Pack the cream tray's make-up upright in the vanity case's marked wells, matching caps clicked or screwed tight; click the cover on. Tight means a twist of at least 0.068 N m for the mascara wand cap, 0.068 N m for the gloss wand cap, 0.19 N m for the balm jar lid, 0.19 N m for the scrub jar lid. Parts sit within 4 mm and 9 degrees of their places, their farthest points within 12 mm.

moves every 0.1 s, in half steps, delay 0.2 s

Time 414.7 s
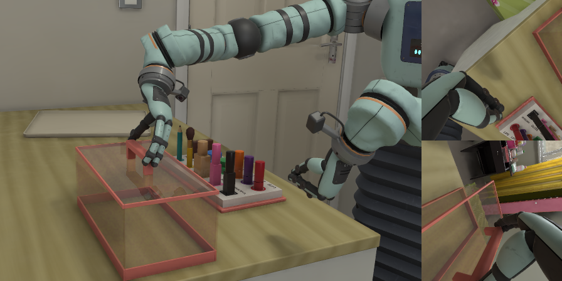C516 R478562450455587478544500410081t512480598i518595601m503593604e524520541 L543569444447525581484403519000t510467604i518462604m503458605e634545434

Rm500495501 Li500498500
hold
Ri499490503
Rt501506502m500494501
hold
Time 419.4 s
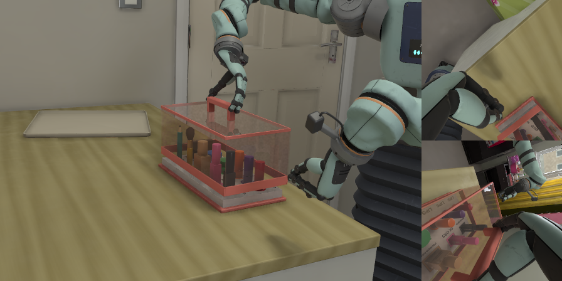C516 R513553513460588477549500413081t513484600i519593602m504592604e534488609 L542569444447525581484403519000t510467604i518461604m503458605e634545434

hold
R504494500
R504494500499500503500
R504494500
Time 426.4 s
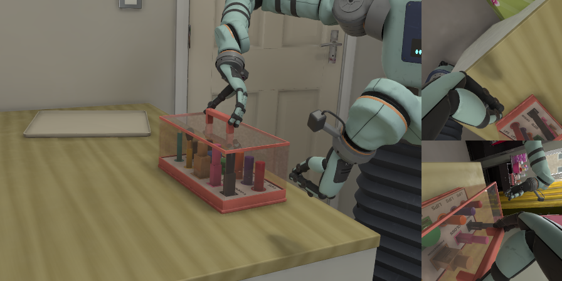C516 R513560513455585474550500413081t506488601i518593602m501596603e533494608 L543568445447525581484403519000t510467604i518461604m503458605e633544435

hold
R498506494
R500492496t507529504i499476504m503484502
R500486496t506524503i498484502m503485502 Li500499500
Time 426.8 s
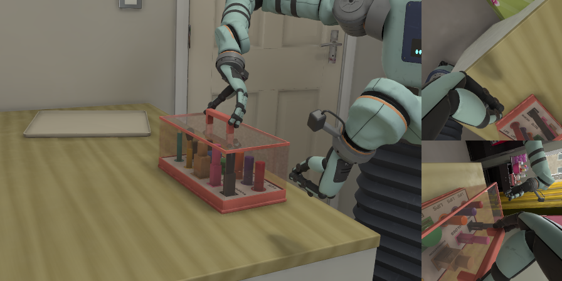C516 R513560514455586474550500414081t506488602i520588604m500596603e533493609 L543568445447525581484403519000t510466604i518461604m503458605e633545435

R502484495t503520503i496486502m502487502
R505484496t500517503i495487503
Rt498513502i495487503
Rt497512502m501486502
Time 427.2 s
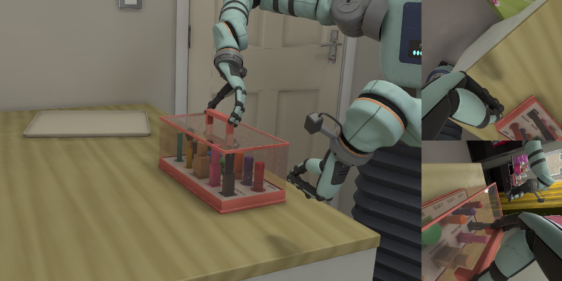C516 R512559513456586475551501414081t512490603i522589604m502597603e533492609 L542569444447525581484403519000t510467604i518462604m503458605e634545434

R506488500496500500500t496512501i496488502m501487502
R506490500t496511501i496489502
Rt495511501
Rt495509501m502487502
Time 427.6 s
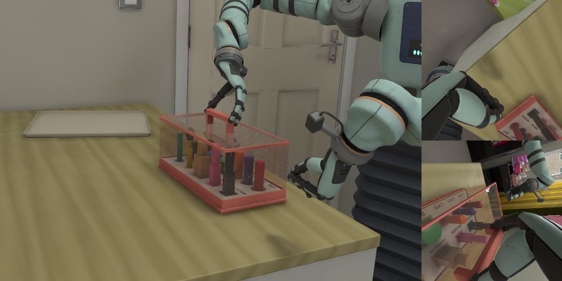C516 R512559513455586475551501414081t512490603i522589603m502598603e534492609 L542568444447525581484403519000t510467604i518462604m503458605e634545434

R506494500
R506498500t495509501
R506498500
hold
Rt495508501
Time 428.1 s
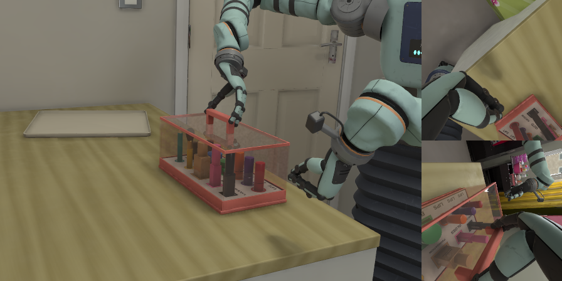C516 R513559513455586475550501414081t510490603i522589603m503598603e533492609 L543568444447525581484403519000t510467604i518462604m503458605e634545434

hold
R504498500t496507501i497491502m501489502
Rt499503501i499497501m501496501 Li501498500
Rt501500501i500501500m500501500
R504494500t501500500i500502499m500502499
R505494502t501500500i500502498m500502498
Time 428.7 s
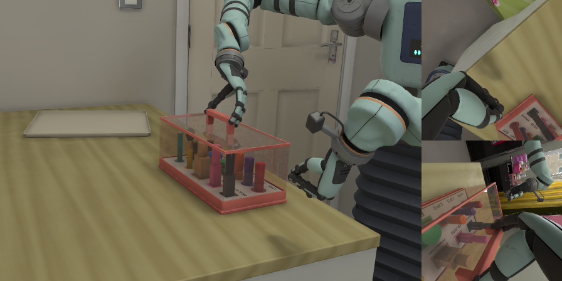C516 R513559513455586474550500413081t509488602i522589603m502598603e533492609 L543568444447525581484403519000t510467604i518462604m503458605e634545434

R504496500t500501500i499503498m500502498
R504496500t500497499i499506496m500504496 Li500498500
R504494500500500500500t501490494i498512493m501507493
R504492500t501486491i497516489m501510490
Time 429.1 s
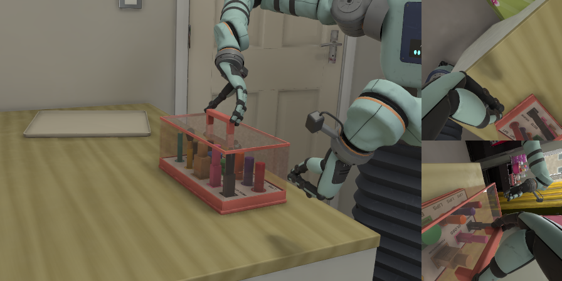C516 R513559513455586474550500414081t510487602i522592602m502601601e534492609 L542569445447525581484403519000t510467604i518462604m503458605e634545434

R507482502t500489493i497512492m501505494
R510468505t501495496i498505497m500500499
R516448507t502499499i499499501m500497503
R517430506i499497502m500497502
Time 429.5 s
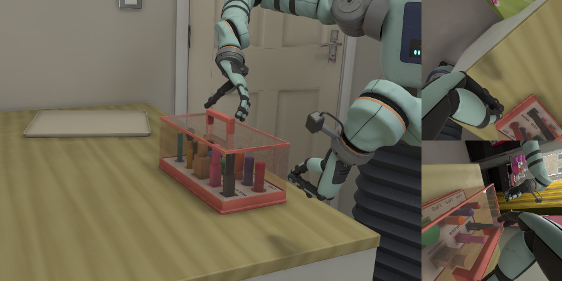C516 R514556513456586474550500414081t511473594i519608592m503609592e535489610 L542569444447525581484403519000t510467604i518462604m503458605e634545434

R515420505
R510418505
R507432502
R502450499
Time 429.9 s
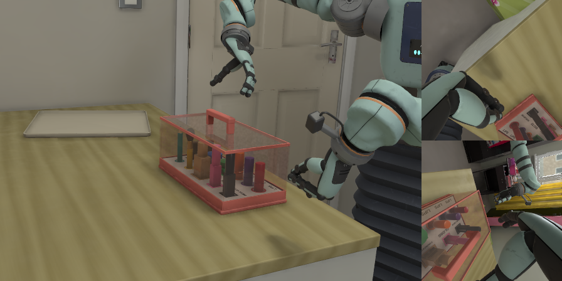C516 R516541515455586474550500413081t513473594i518605593m503606594e540477612 L543568444447525581484403519000t510467604i518462604m503458605e634545434

R500470500m500500501
hold
hold
R504496500
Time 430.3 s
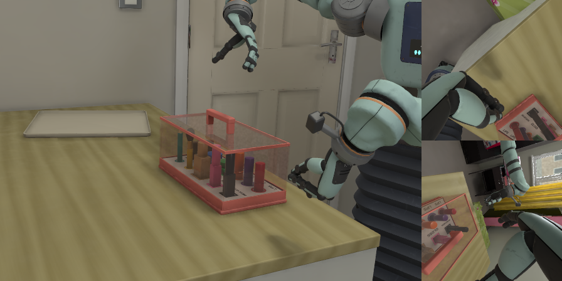C516 R516533515455586474550500414081t513473594i518605593m503606595e542474612 L542569444447525581484403519000t510467604i518462604m503458605e634545434

hold
Li500498500
hold
hold
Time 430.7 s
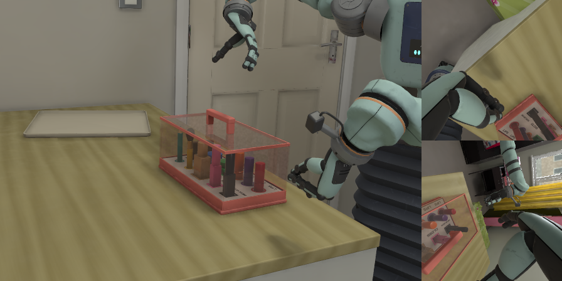C516 R516532515456586474550500414081t513474594i518605593m503606595e542474612 L543568444447525581484403519000t510467604i518462604m503458605e634545434

hold
hold
Li501498500
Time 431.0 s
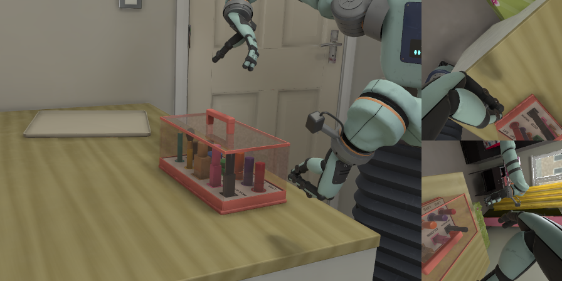C516 R516533515456586474550500414081t513474594i518605593m503606595e542474612 L542569444447525581484403519000t510467604i518462604m503458605e634545434

hold
hold
hold
hold
hold
hold
hold
hold
hold
hold
Li500498500
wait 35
Li500499500
hold
hold
hold
hold
hold
hold
hold
hold
hold
hold
hold
hold
hold
hold
Li500498500
hold
hold
hold
Li501498500
hold
hold
hold
hold
hold
hold
hold
hold
hold
hold
hold
hold
hold
hold
hold
hold
Li500498500
hold
hold
hold
hold
hold
hold
hold
hold
hold
hold
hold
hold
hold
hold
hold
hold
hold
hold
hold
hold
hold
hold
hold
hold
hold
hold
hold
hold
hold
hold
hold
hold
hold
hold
Li500499500
hold
hold
hold
hold
hold
hold
hold
hold
hold
hold
hold
hold
hold
hold
Li501498500
hold
hold
hold
hold
Li500498500
Li500498500
hold
hold
hold
Li500498500
done
